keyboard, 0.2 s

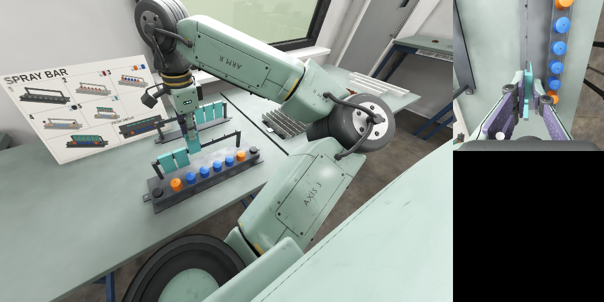R -105 293 334, 0 100 0, 49 0 -87, 11. Base. Camera 452, 0 74 67, 100 0 0

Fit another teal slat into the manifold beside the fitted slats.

> f15 x11
